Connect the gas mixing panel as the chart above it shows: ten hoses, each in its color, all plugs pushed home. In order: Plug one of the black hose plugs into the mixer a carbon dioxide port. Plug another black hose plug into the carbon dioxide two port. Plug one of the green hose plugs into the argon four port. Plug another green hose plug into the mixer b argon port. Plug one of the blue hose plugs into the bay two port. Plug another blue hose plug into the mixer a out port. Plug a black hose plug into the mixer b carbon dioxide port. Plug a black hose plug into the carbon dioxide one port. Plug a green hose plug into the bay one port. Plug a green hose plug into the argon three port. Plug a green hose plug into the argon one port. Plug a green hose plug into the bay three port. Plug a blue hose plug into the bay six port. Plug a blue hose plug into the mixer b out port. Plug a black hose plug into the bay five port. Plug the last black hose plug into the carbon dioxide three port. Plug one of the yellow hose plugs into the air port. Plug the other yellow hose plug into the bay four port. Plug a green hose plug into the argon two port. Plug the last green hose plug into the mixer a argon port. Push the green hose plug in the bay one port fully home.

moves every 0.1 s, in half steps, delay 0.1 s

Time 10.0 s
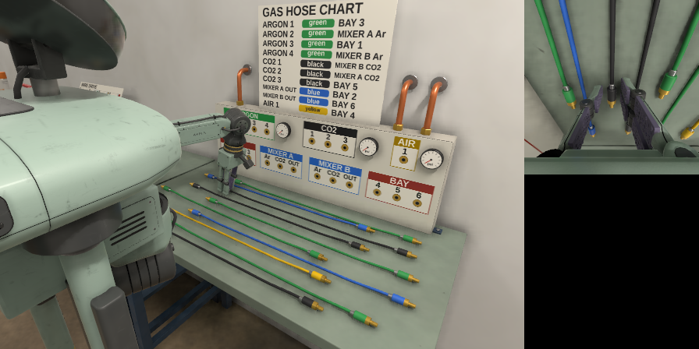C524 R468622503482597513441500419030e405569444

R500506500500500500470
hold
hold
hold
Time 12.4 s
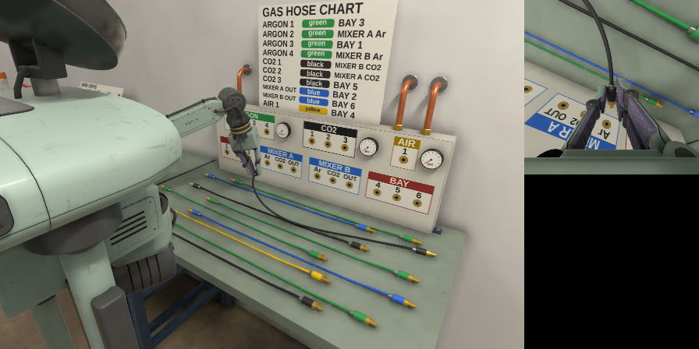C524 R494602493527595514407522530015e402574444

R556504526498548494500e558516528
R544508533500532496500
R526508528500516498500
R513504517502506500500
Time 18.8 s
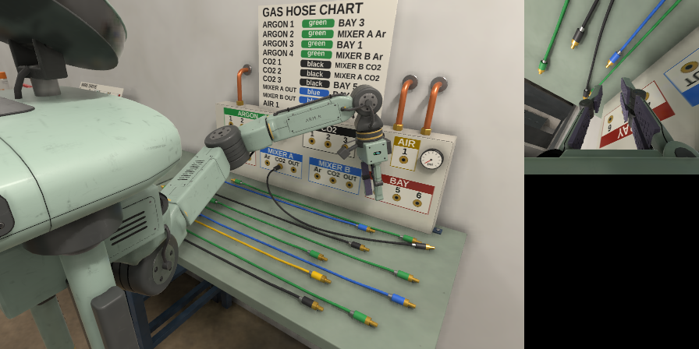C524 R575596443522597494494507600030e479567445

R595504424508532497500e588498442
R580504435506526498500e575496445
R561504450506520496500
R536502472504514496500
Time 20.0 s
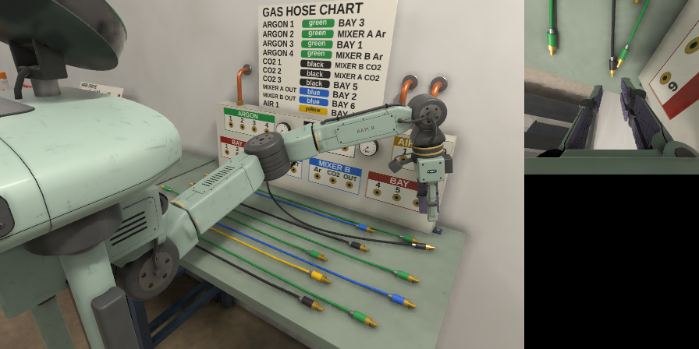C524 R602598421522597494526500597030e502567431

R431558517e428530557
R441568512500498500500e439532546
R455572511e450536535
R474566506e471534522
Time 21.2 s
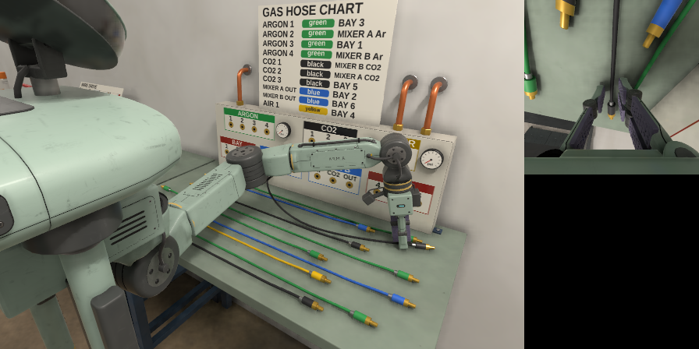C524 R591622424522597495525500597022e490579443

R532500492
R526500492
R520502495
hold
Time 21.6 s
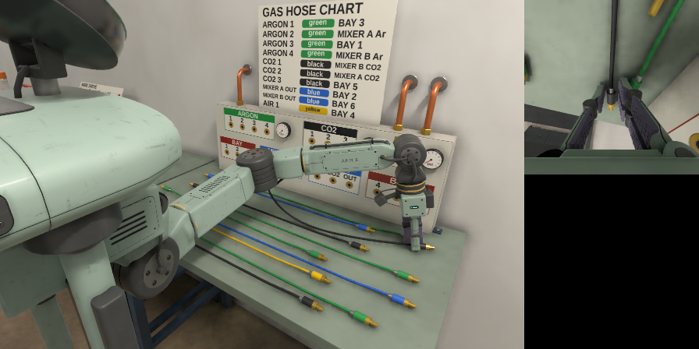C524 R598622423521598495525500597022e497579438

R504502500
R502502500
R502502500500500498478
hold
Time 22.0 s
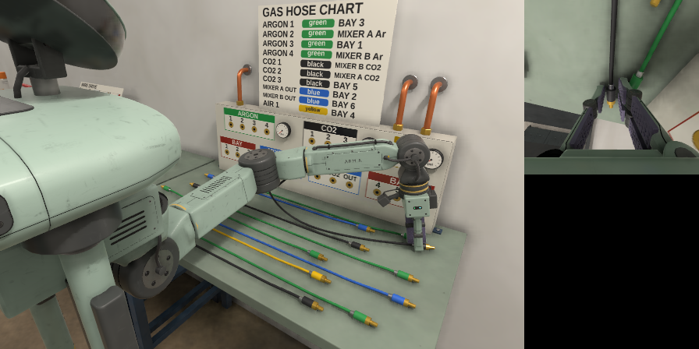C524 R599622422522597495525500597022e498579438

R500502500498500500500
hold
hold
hold
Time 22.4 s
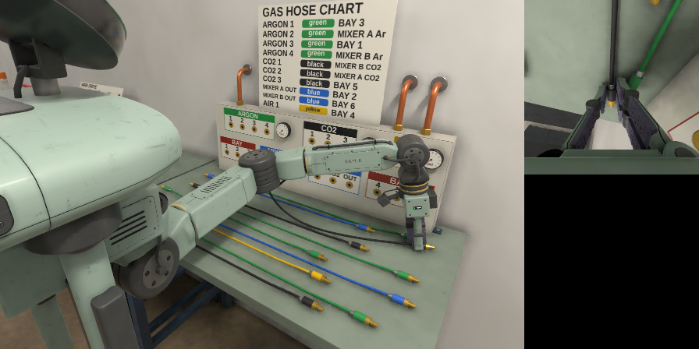C524 R599622422522597494525500597015e498579438

hold
hold
hold
hold
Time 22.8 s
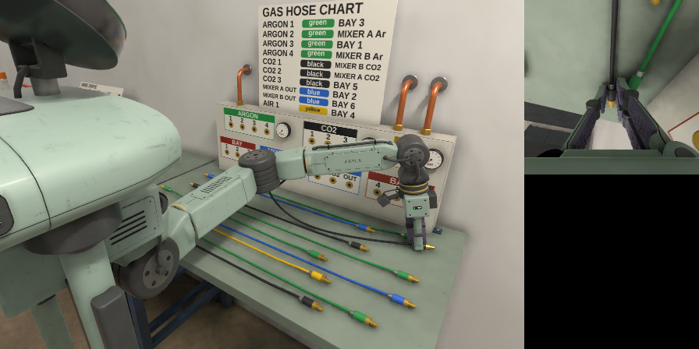C524 R599622422522597494525500597015e498579438

R496468502500496500500e496476498
R488434507500488500500e490460499
R465410520500478500500e474448508
R440412536500468500500e451448521
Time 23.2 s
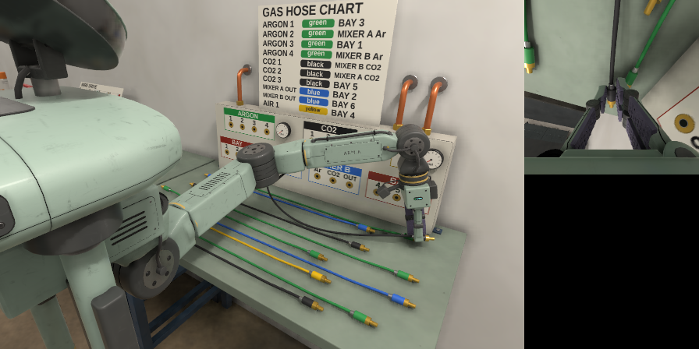C524 R598616423522597495521500598015e497575438

R421422549500462500500
R409432554500458502500
R404442556498458502500e420462529
R402444559498456502500
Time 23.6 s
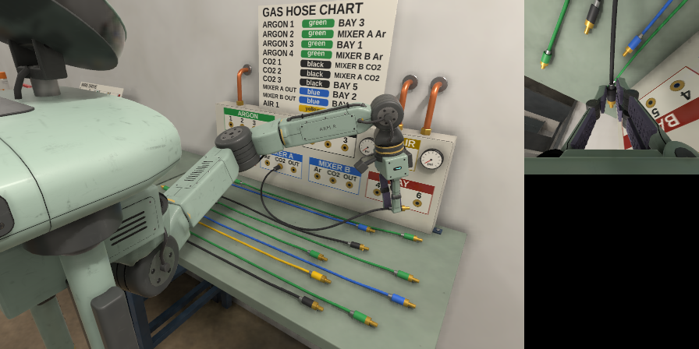C524 R581598433523597502492500600015e484566443

R404446558500458502500
R404448558500458502500e419468513
R402446561500456502500e416462508
R402446559498456502500e420466503
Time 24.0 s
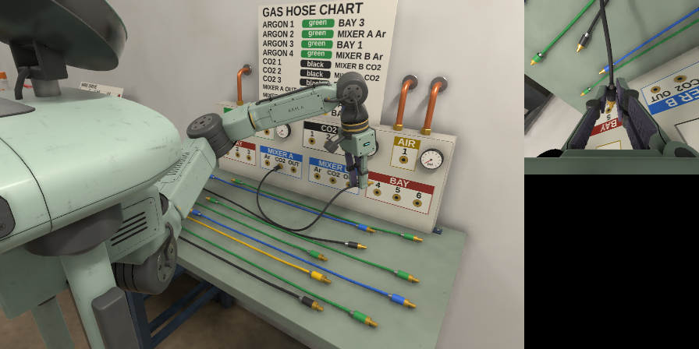C524 R562587445521597509463500593015e466559448

R404446560498456502500e426470499
R408448566498454502500e431472495
R425456579500452502500e451472491
R448464590500452502500
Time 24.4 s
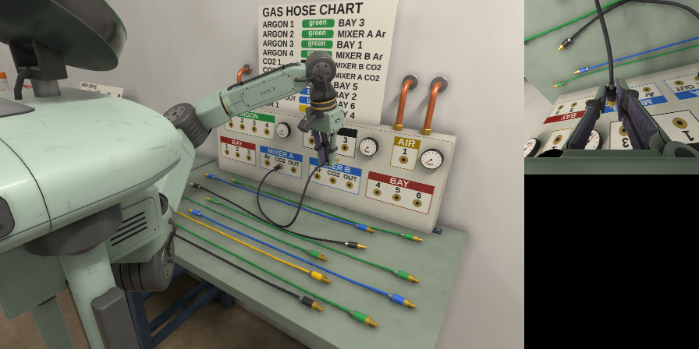C524 R543576458517598514436501577015e450553448

R483484579500464502500
R514502557500478500500
R520508535502488502500
R513504519
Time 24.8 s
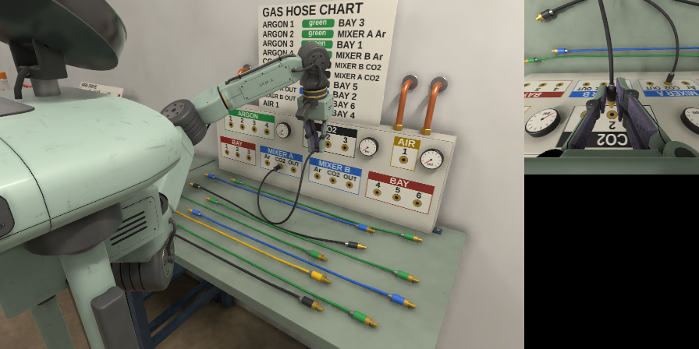C524 R539573471513598516421501561015e450551447

hold
R504500500
hold
hold
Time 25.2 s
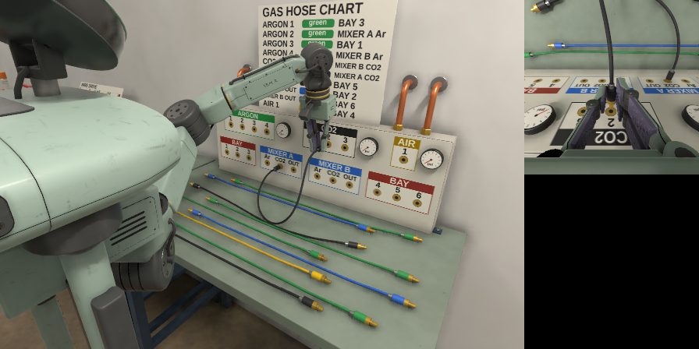C524 R541574474512598517419500559015e452551446

R500500500
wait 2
R500500502
R504500506
R507500510
R507498510500498500500
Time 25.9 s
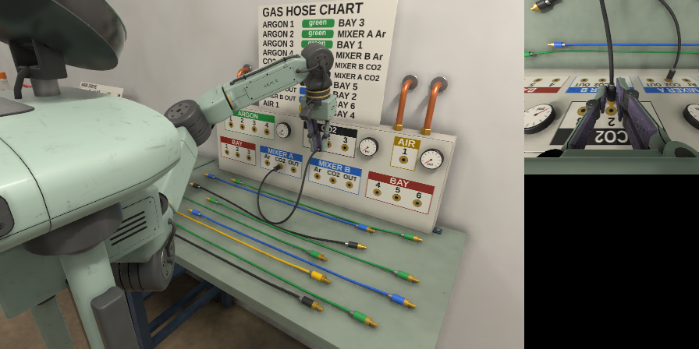C524 R542574474512598517419500559015e453551446

R507498510
R507498510
R507500510502500498500
R507500510
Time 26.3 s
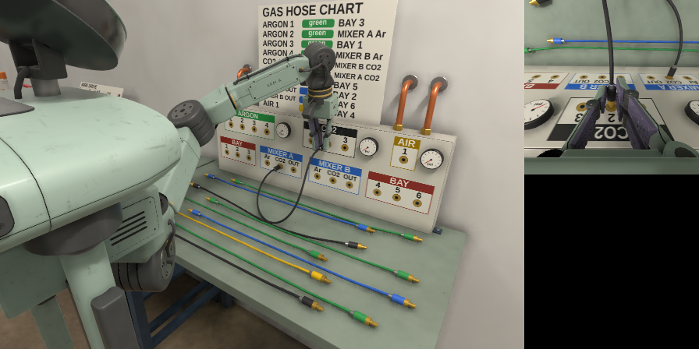C524 R543574476512598517419500558015e455551446

R507500512
R509500511502500500500e506494496
R509500513504500498500
R509500513
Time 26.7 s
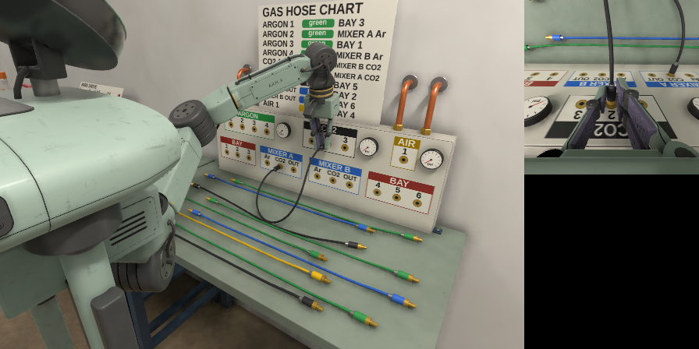C524 R544574478513598518419500559015e457551446

R511502517
R511502517504500496500
R511502517
hold
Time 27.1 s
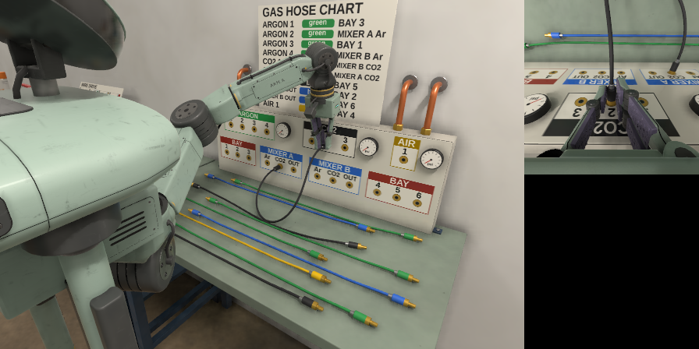C524 R545574479513598518419500559015e458551446

hold
R504500506502500498500
R500500502500500498511
hold
R500500500500500500500
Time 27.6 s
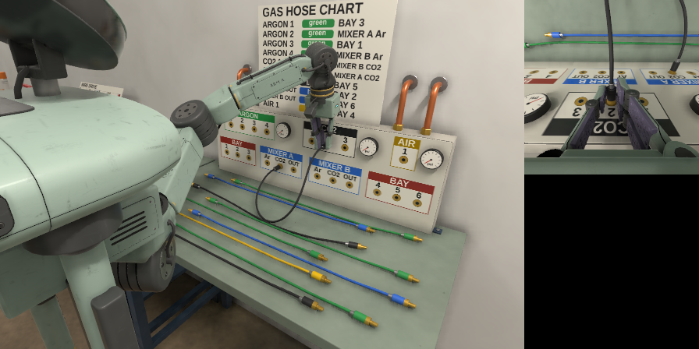C524 R545574479513598518419500559016e458551446

hold
R498496498500498500500
R482476495500494500500
R461456493500486500500
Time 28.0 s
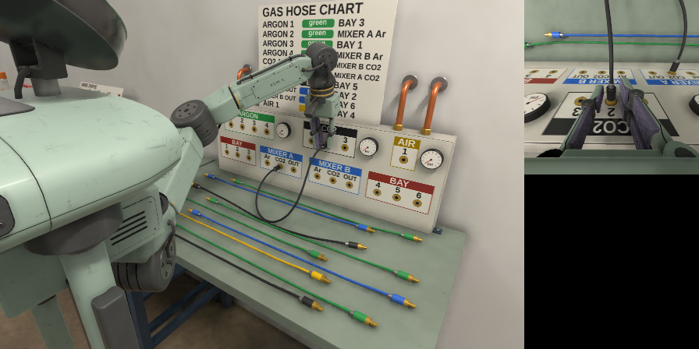C524 R545573479513598517419500558026e458551446

R431470513500466500500e449478493
R406504540500444500500e432490500
R398534559500436500500e426504505
R400546565500434500504e432512506
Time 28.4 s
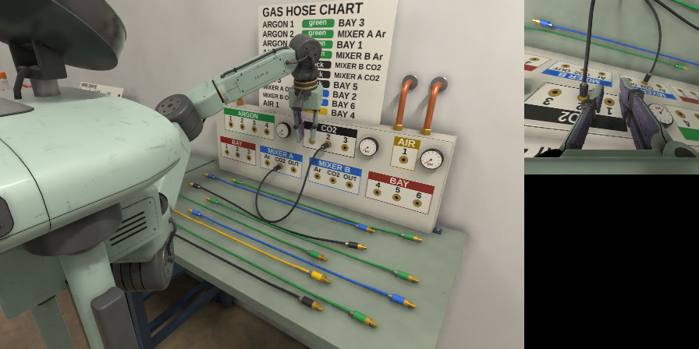C524 R530570483508597521406501533026e448547445

R402550567500434500500e440514506
R404550564498436500500e448514503
R404552564498436502500e454516503
R404552564500434502500e458518503
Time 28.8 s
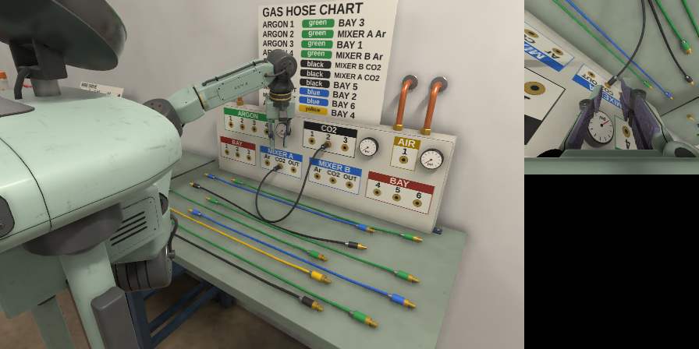C524 R510580496498598522401501488030e435550446

R404552564500434502500e464518502
R404550564500436500500e468520502
R406548562500438500500e474522504
R408548560500438502500e480524505
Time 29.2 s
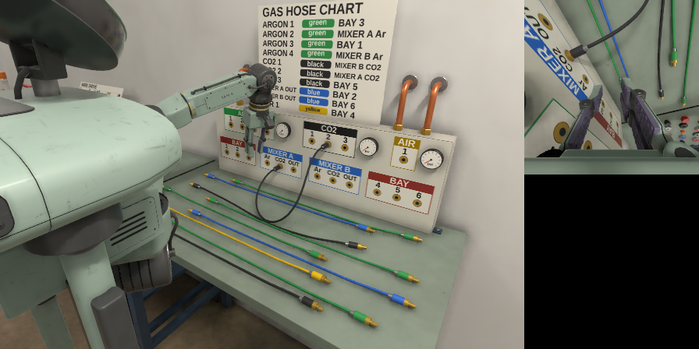C524 R490590510489598518417500445030e428554447

R425540549500450502500e488518505
R446530538500464500500
R467518522502478500500
R483508511502488502500
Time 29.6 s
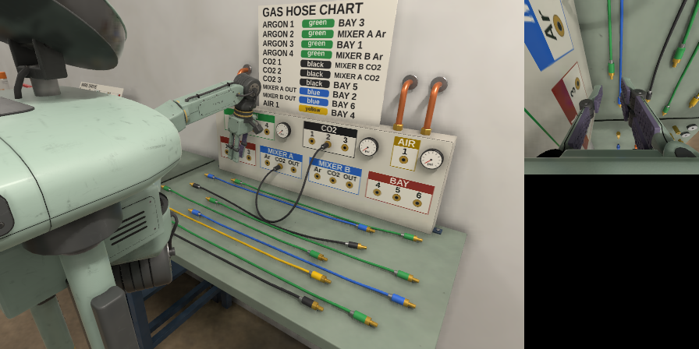C524 R476598519483598513439500421030e425558448

hold
hold
R500500500500500500500
hold
R502504500500500500494
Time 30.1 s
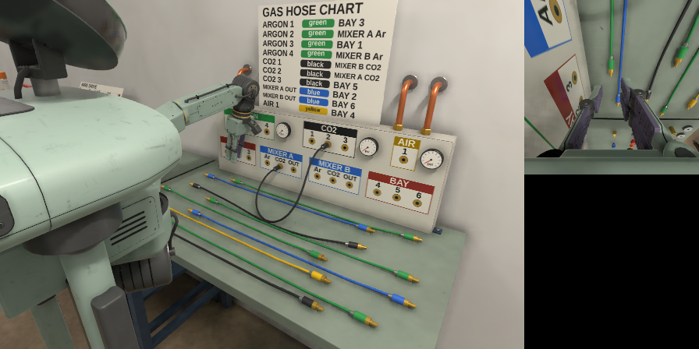C524 R475599520482597513442500419030e425559448

R508526497
R514550495500502500500
R516570495
R516578495500502500500e490530507
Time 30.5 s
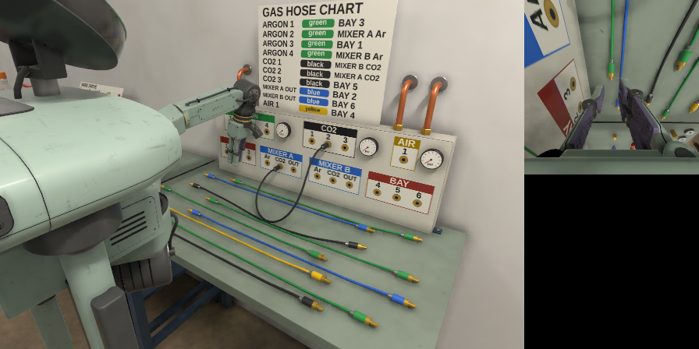C524 R476602520482597513442500419024e424561449

R512574495
R508562495
R504544498
R502528500
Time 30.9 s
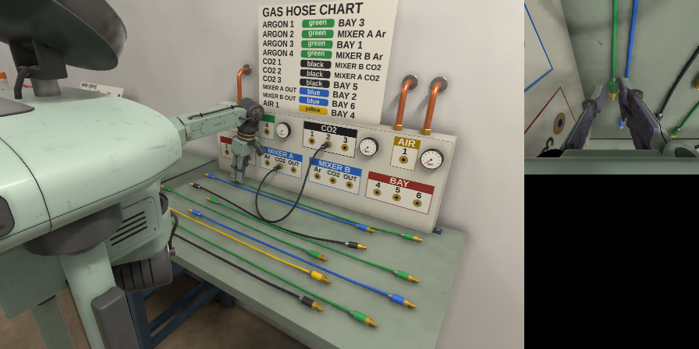C524 R478618518482597513441500419024e423568450

hold
R500504500
R500502500500502500476
hold
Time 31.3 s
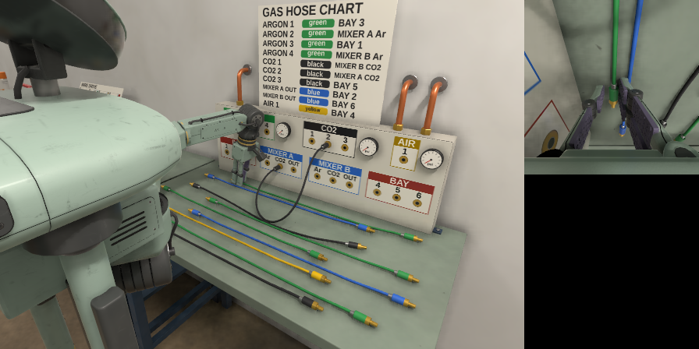C524 R479622518482597513441500419024e422569451

hold
hold
hold
hold
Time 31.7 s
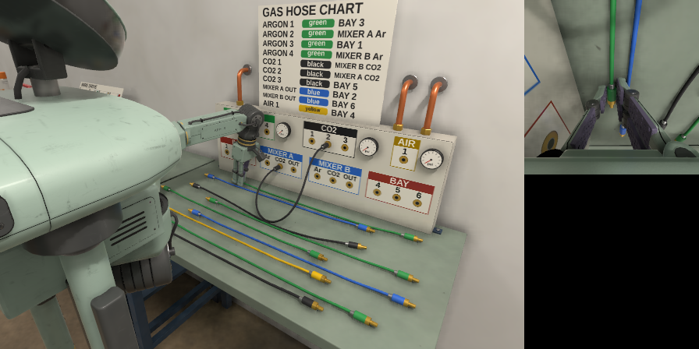C524 R479622518482597513440500420015e422570451

hold
hold
hold
hold
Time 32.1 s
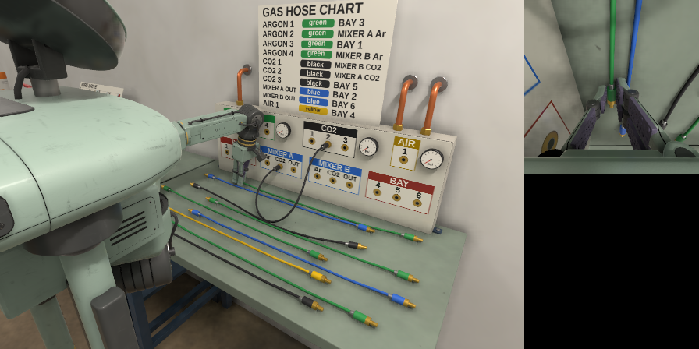C524 R479622518482597513440500420015e422570451

R498468494500506500500
R495434486500516500500e487464487
R498406476500536498500e479452479
R504404468500554500500e474454478
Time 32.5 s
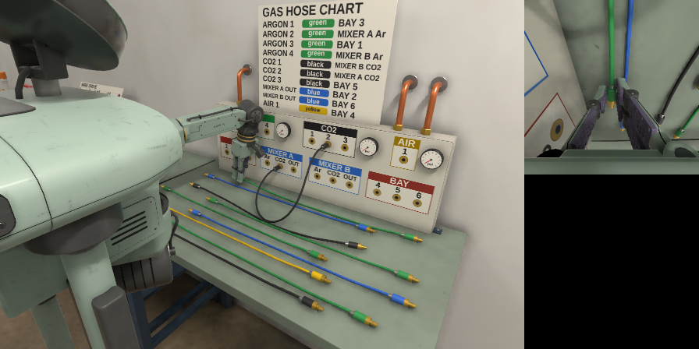C524 R478616517483597514436500423015e421566450

R512410463500564500500e472462478
R514420465498564500500e477470479
R514430465498566500500e481476483
R516434467498566500500e483480485
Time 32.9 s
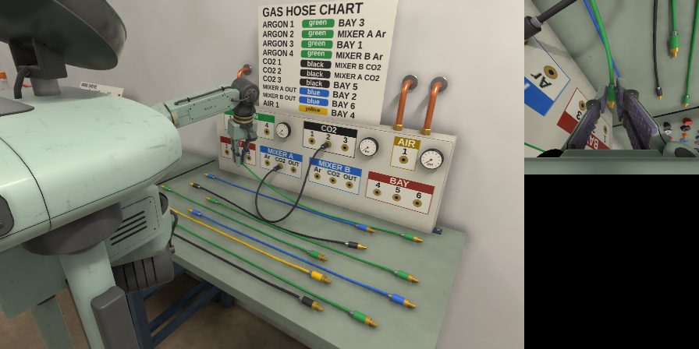C524 R480597510491597520410501456015e415558445

R516434467498568500500e487484487
R518438469498566500500e493488492
R520442475498566500500e500492496
R525444482500566500500e508492499
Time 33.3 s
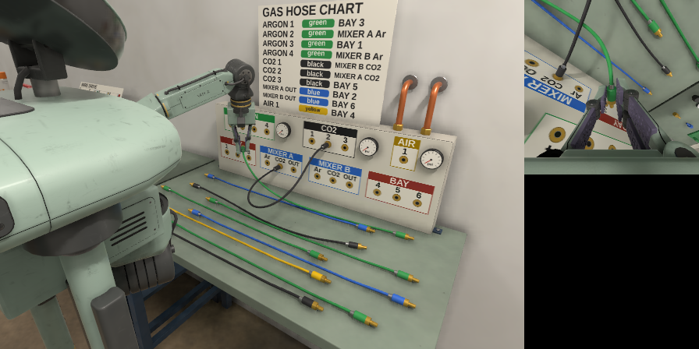C524 R483584503501598522400500501015e413555442

R532452494500566500500e524496506
R537464510500562500500e539496513
R538482526498546500500
R534498534500530500500
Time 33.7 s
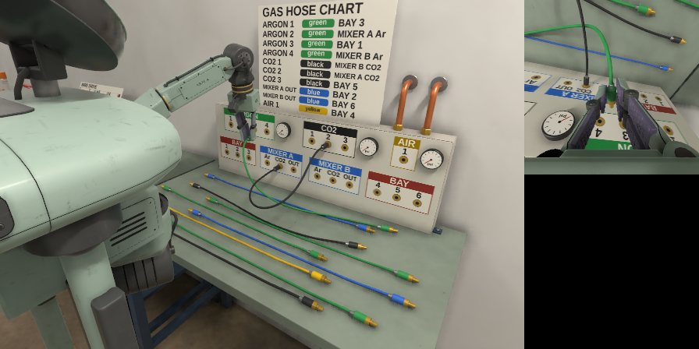C524 R489574502510598519411501546015e417554443

R524506528502516500500
R513504517502508500500
R505500508
hold
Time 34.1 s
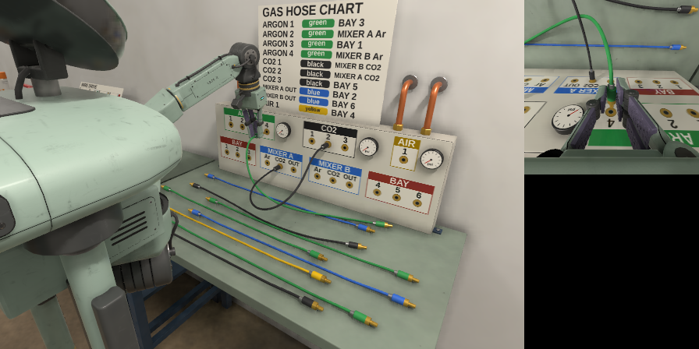C524 R495574507513598517419501559015e424555446

hold
hold
hold
hold
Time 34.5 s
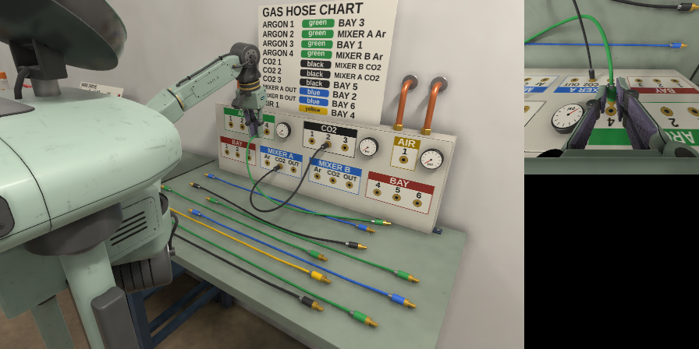C524 R495574508513598517419500559015e424555446

hold
hold
R500500500
hold
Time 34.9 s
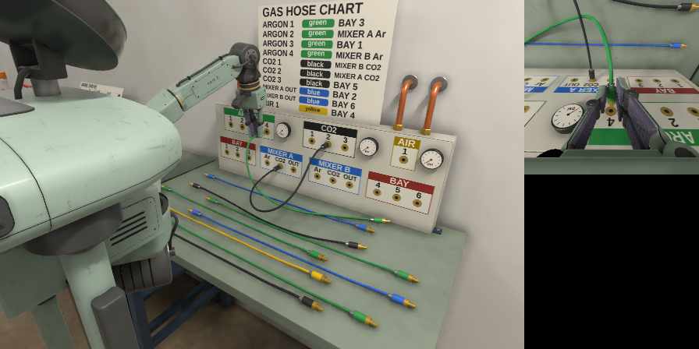C524 R495574508513598517419500559015e424555446

hold
hold
hold
R502500504
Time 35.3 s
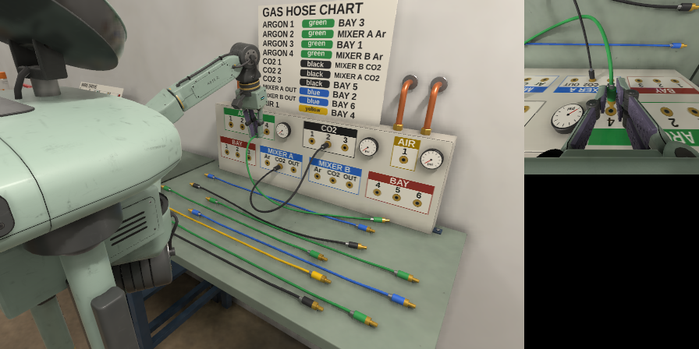C524 R495574508513598517419500559015e424555446

R507500508500502502500
R509498509498504502500
R509498507
R507500508
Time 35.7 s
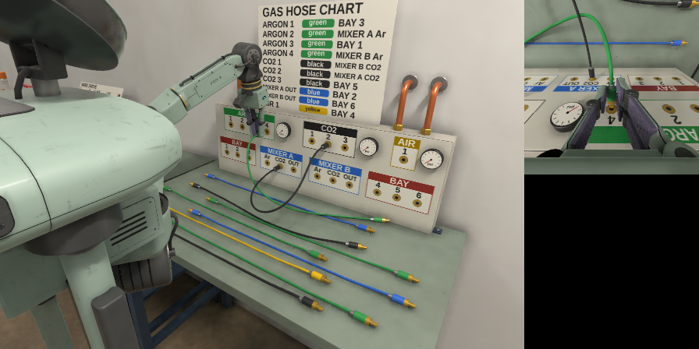C524 R496574509512598516420500560015e427555447

R507500510502500500500
R507500512502500498500
R507500512
R509502511502500498500
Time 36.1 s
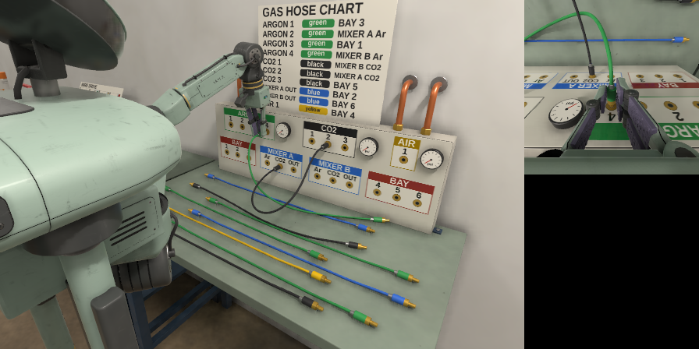C524 R497574511513598516420501560015e429555447

R509502513504500498500
R509502513
R511502515504500498500
R513502517
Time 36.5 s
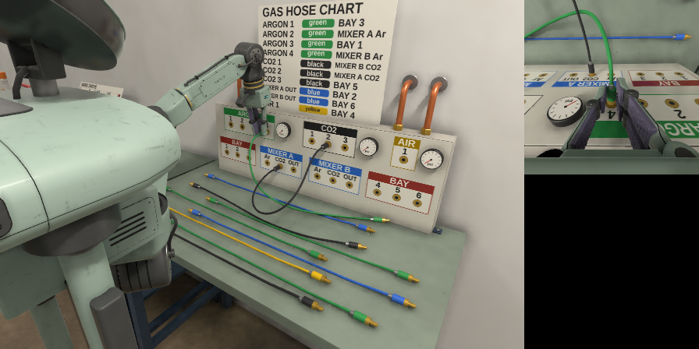C524 R498574512513598516420501561015e430555448

hold
hold
hold
hold
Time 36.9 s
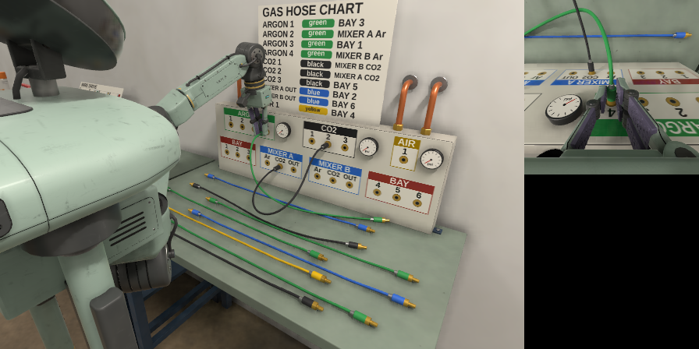C524 R499574513513598517420500560015e432555448

R504500506502500500500
R500500502500500500511
hold
hold
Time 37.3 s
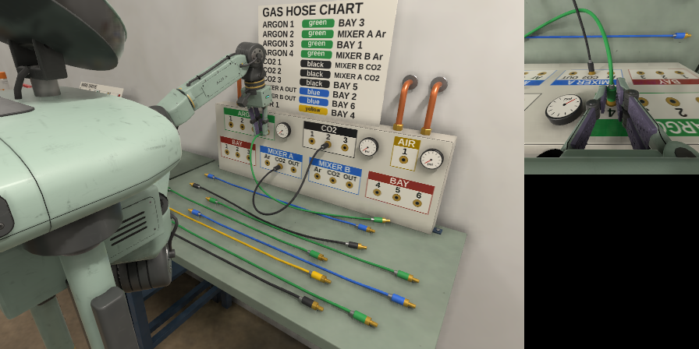C524 R499574513513598516420501560016e432555448

hold
R500496496
R497472480500502502500e495480490
R497448458500506502500e493466484
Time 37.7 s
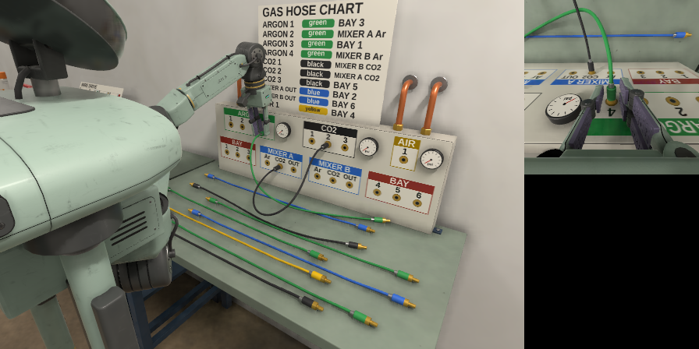C524 R499573513513598517420500560026e432555448

R517448429500514502500e491468485
R542466403498524504500e495480488
R563488392498530506500e506490496
R571500391498530506497e516494499
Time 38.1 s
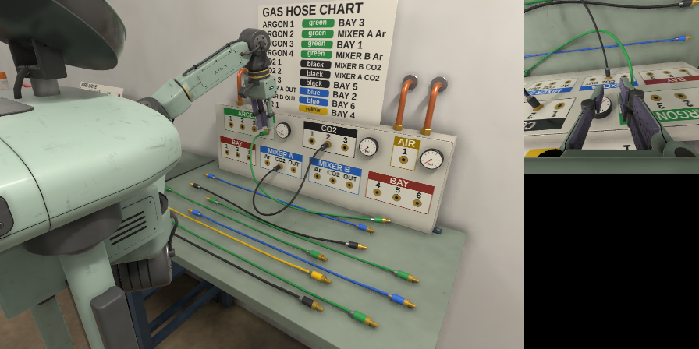C524 R504564497513598515428498570026e430549445

R575506395498530504500e526496502
R579508397496532504497e538496503
R586510404498532506500e554496504
R594510410498534506500e570496503
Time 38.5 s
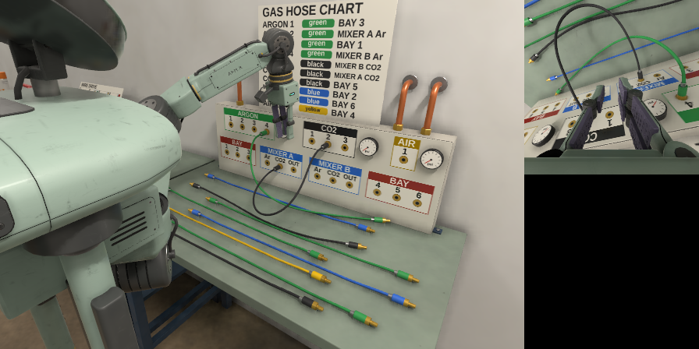C524 R519566476512599512445496583023e434548445

R603510423500532506500e586496500
R608510437500532504500e596496494
R615510446500532504500e607498487
R619510454500530504500e615502480
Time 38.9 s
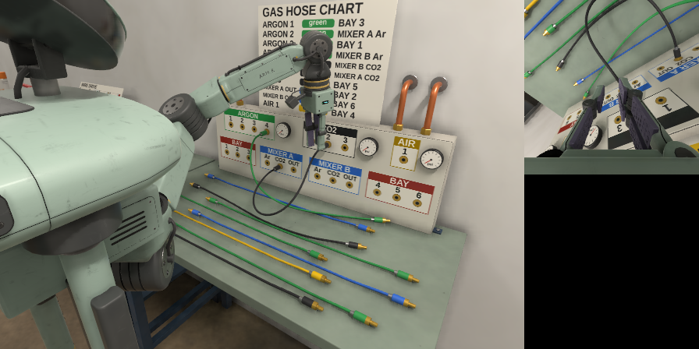C524 R540568461510599510466494594023e451547445

R622514460502532504500e618506472
R618526464502532504500e612510467
R608550469502534502500
R592576472502532502500
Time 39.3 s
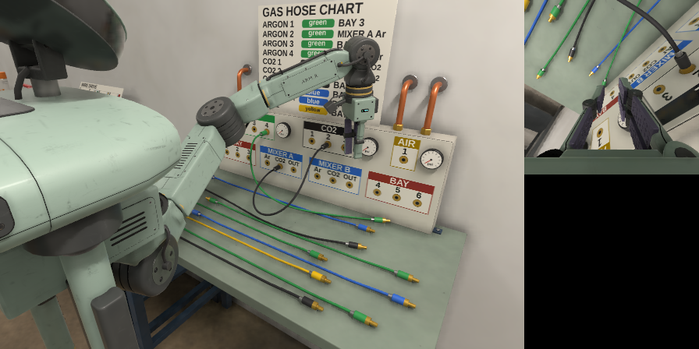C524 R561570453508599509485493599023e475548439

R561600484502528500500
R538614492502526500500e507554522
R514600499502518498500
R502574500500512498500
